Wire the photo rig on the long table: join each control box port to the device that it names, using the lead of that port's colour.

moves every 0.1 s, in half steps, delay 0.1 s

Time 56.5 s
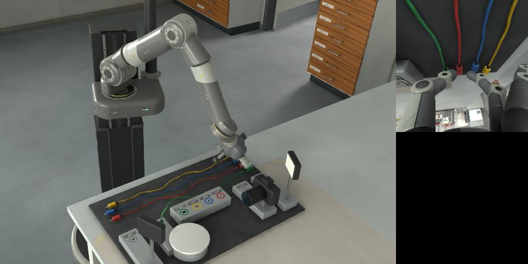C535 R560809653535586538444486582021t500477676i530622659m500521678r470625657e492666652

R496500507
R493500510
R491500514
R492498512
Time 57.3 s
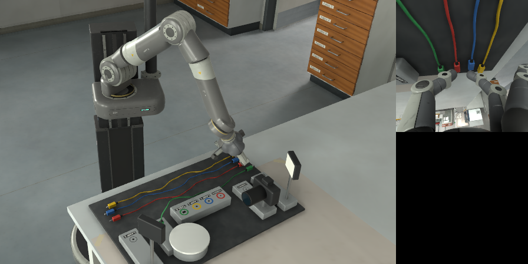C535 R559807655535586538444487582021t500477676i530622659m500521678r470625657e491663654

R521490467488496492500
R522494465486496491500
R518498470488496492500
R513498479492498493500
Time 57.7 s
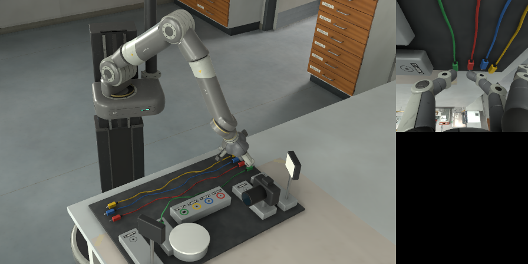C535 R564805648540587531441498581021t500477676i530622659m500521678r470625657e490662654

R506498487495498496500
R505500491497500497500
hold
R501500498498500499500
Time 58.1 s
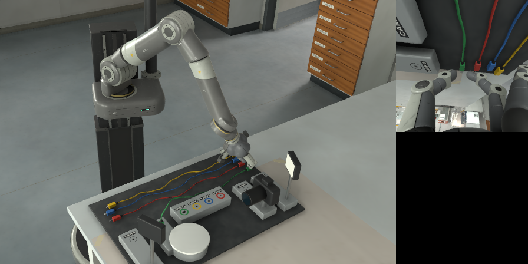C535 R565805645542586528440503580021t500477676i530622659m500521678r470625657e489663653

hold
hold
hold
R508510507
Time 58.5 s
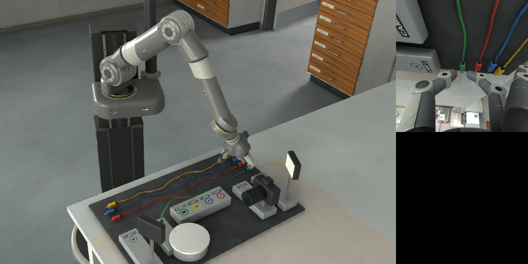C535 R565805645542587527440504580021t500477676i530622659m500521678r470625657e489663653

R515520511
R514524509
R506522502
R500516500
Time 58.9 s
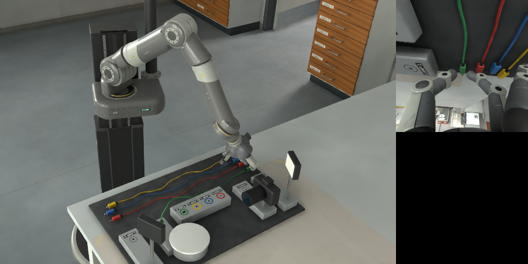C535 R568810647542587527440504580021t500477676i530622659m500521678r470625657e492665652

R498512499
R500508500
R500506500
hold
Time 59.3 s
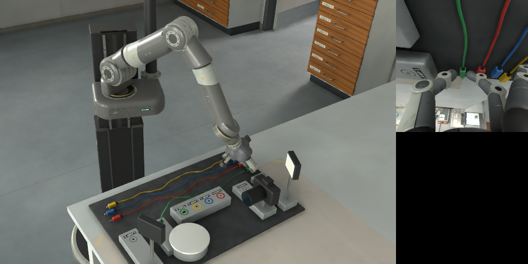C535 R568812647542587527440504580020t500477676i530622659m500520677r470625657e493667651

Rm500502501
Rt500504500i500502498m500498501
Rt500505500m500497501
Rt500505500m500496501
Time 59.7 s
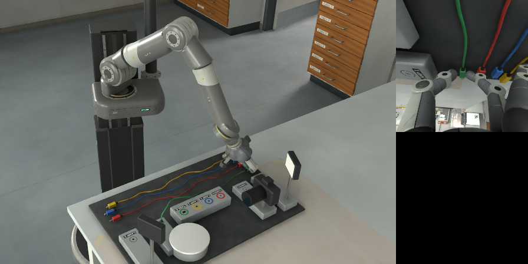C535 R568812647542587528440503580018t500477676i530622659m500519678r470625657e493668651

Rt500506500m500495500
Rt500505500m500495500
Rt500501500m500499500
Rt500504498i500502498m500492497r500498502
Rt500508497i500499501m500486495r500493506
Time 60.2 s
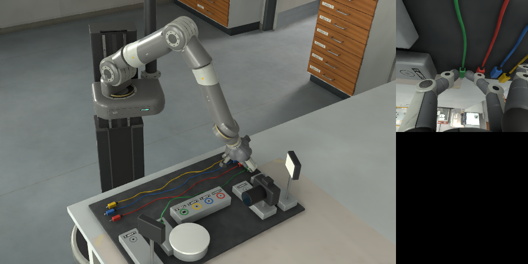C535 R568812647542587528440503580011t500482676i530621660m500517679r470625657e493668651

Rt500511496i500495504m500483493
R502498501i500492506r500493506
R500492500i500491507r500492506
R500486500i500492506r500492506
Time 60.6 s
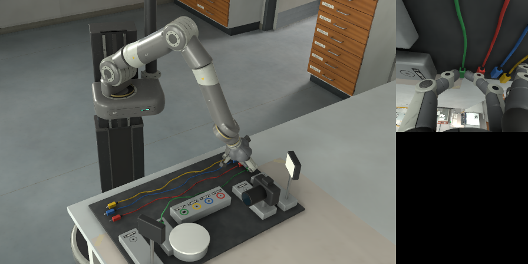C535 R568812647542587528440503580009t500483676i530619662m500515678r470619662e493668651

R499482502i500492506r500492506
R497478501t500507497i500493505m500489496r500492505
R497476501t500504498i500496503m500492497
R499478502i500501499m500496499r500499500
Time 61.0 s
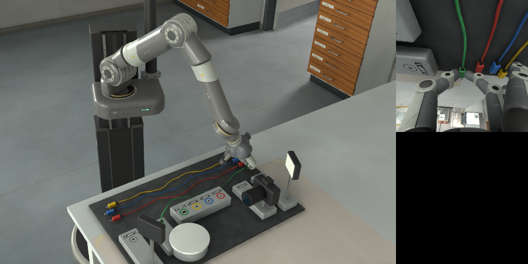C535 R568808647542587527440504580003t500485675i530609669m500511677r470609669e492665653

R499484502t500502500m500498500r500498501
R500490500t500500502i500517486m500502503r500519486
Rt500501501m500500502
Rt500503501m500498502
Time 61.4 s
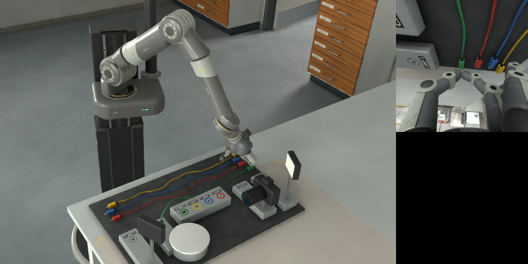C535 R567804648542587527440504580000t500487675i530609670m500508676r470609669e490662655

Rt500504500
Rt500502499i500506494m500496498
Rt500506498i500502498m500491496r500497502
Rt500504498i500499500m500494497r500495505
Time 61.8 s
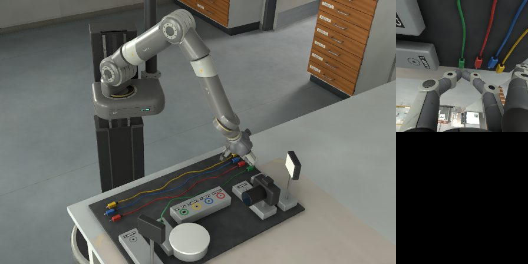C535 R568804648542587527440504580000t500488676i530619662m500508678r470624657e490662655

R498500499t500503499i500502498m500495498
R492502493t500498499i500505496m500501499r500499501
R489504490t500491500i500505496m500509500r500503497
R490504491t500488500i500505496m500513500r500505496
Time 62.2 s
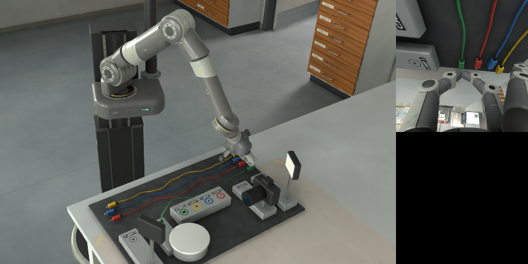C535 R566805647542587527440504580000t500487675i530617663m500509678r470620661e490662654

R494502494i500505495
Rt500494500i500505495
R498500499i500504496
hold
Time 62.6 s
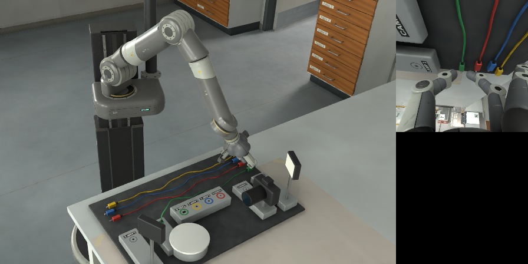C535 R565805645542587527440504580021t500477676i530620661m500521678r470625657e489662653

hold
R508510507500504500500
R515522513500506500500
R513524511500504500500i500505496
R507522504
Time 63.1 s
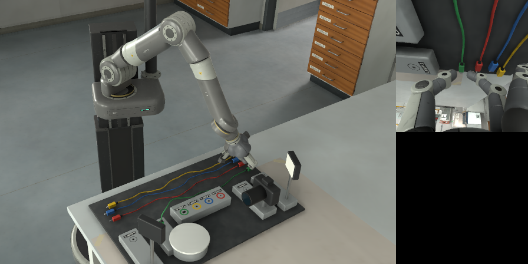C535 R567808647542587527442503581021t500477676i530621660m500521678r470625657e491664653

R502516501
R500512500i500501499
R500508500
R500506500
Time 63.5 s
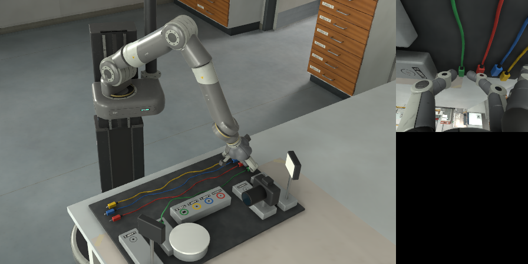C535 R568811647543587526443504582021t500477676i530625657m500520678r470625657e493667651

hold
Rm500503501
Rt500504500m500498501
Rm500497501
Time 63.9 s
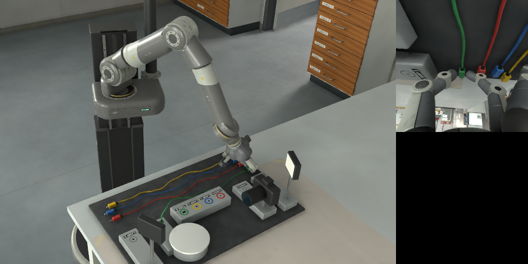C535 R568812647543587526443503582019t500477676i530625657m500519677r470625657e493667651

Rt500504500m500496500
Rt500504500m500496500
Rt500504500m500495500
Rt500499500
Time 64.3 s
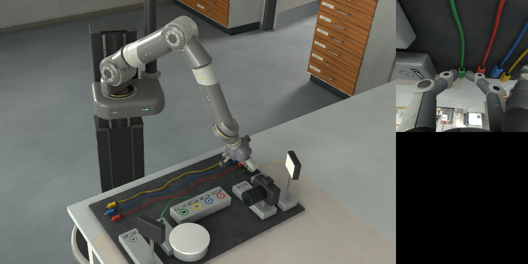C535 R568812648543587526443503582013t500481676i530625657m500517678r470625657e493667651

Rt500501500m500497499
Rt500504498i500497503m500492496r500498502
Rt500509496i500493506m500487494r500494505
Rt500510496i500493506m500486494r500490508
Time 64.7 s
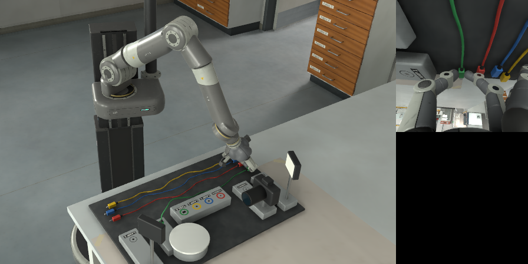C535 R568812648543587526443503582010t500481675i530624658m500515677r470624658e493667651

Ri500492506m500487495
R497498501i500492506r500492506
R500492500r500492505
R500486500t500508497i500492506r500492505
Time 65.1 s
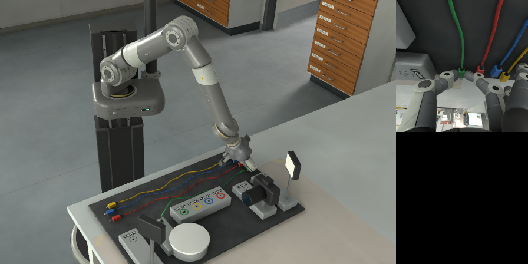C535 R568812648542587527443503582009t500482675i530617663m500514677r470613666e493667651

R499482502i500492505r500492505
R499478502t500505498i500492505m500492497r500492505
R499474502t500503499i500492505m500495498r500492505
R497478501i500492505r500496502
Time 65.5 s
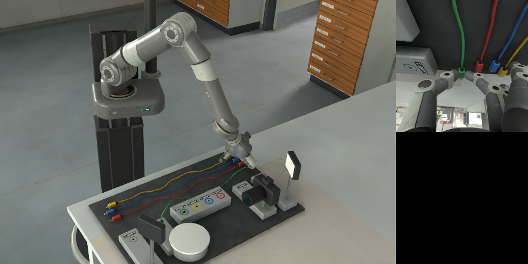C535 R568807648543587526443504582009t500482675i530608670m500515677r470603672e491664653

R497484501i500494503r500499500
Ri500498501r500501499
R500498500
hold
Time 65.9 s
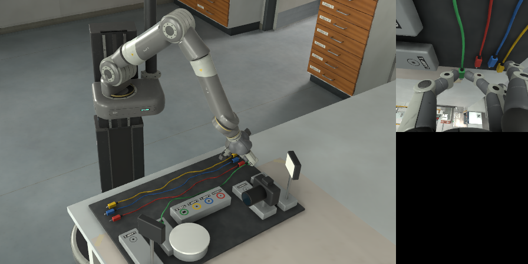C535 R568805648543587526443504582010t500482675i530602673m500515677r470601673e490662655

hold
R495482496499500504500t500505498i500502499m500492497r500503499
R490462491496500507500t500510496m500484493r500503498
R488440486495502509500t500517493i500500499m500474488r500500499
R483424480494502513500t500519492i500497501m500472486r500497501
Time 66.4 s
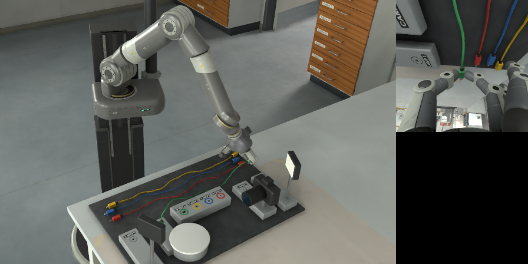C535 R567801647541588525443503582009t500482675i530603672m500515677r470603672e489659658

R480412472490500518500t500522490i500495502m500467482r500495503
R473408468489500522500t500525487i500495503m500462478r500494503
R465418457486502525500t500529485i500495503m500457473
R456434446484502531500t500532482m500453468r500496502
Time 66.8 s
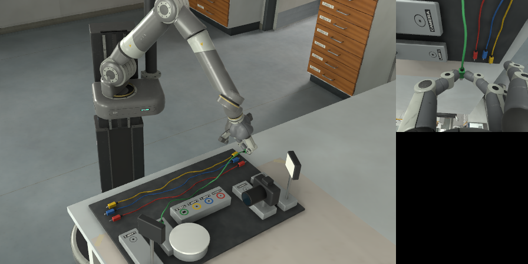C535 R562782641530594519443502582007t500483675i530599674m500514677r470599674e483649671

R452454440483502534500t500535479m500449463
R453474438481502534500i500498500
R451488438481500534500t500534480i500499500
R449496437480500536500e538524519
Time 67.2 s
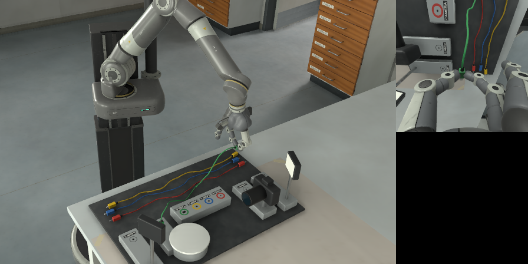C535 R551771628508600506444500583007t500484674i530595676m500514677r470595676e483648678

R449500437480502536500e550534529
R451500438481502534500e558542536
R450500440481502534500e561548539
R451500438479502533500e562556537
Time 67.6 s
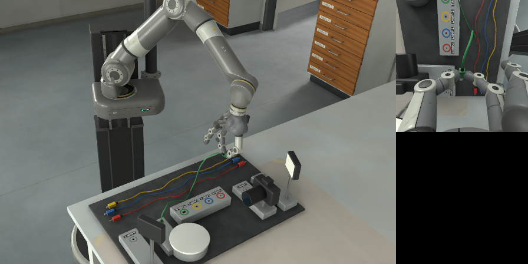C535 R539771614483598492445497584007t500484674i530595676m500514677r470595676e493654683

R449500437479500533500e562566537
R448500439479500533500e564574535
R448500439479500533500e564584531
R449502437479500533500e561592526
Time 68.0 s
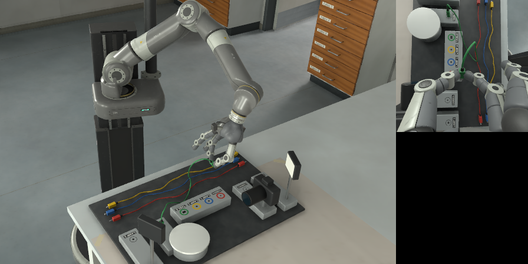C535 R527770600460589478447497585007t500484674i530595676m500514677r470595676e506668690

R449504437479502531500e558602521
R448504439479502531500e553606513
R450514440479500533500e542602499
R449528442481500532500e533596488
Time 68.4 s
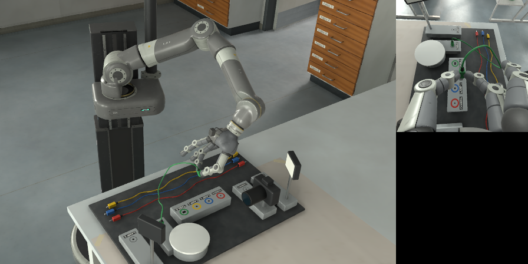C535 R516770586440572466449497586007t500484674i530595676m500514677r470595676e518689694

R457546450483500526500e530608491
R469558465488500519500e523606493
R483564480492498512500
R490564491494498506500t500532482i500499501m500451466r500499500
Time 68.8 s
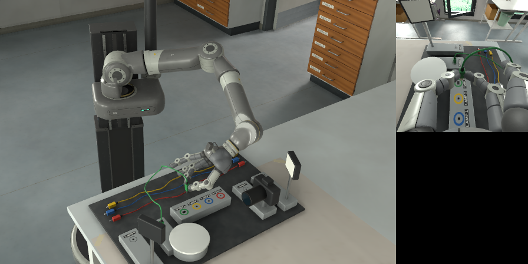C535 R506779575427554459450497586007t500484674i530595676m500514677r470595676e524711691

R495560496497500503500t500527486i500495502m500457473r500495502
R497550497499500504500t500522489i500491504m500463479r500492503
R497538497t500518492i500493503m500470485r500493503
R498526499t500515494i500498501m500474488r500498501
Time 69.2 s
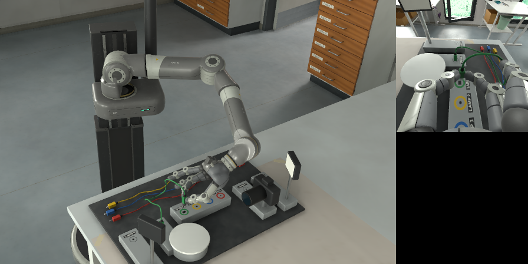C535 R505792573424550458450497586007t500484674i530591678m500514677r470591678e526723689

R498514499i500503499r500503499
R500508500498500499500i500505498r500505498
R500504500
R500502500t500516493i500504498r500503498
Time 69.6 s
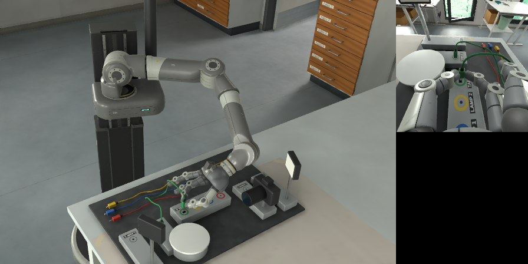C535 R505796573424549457450498586008t500483675i530590678m500514677r470590678e526726689

hold
hold
hold
R501504498501502503500
R503510497503506503500
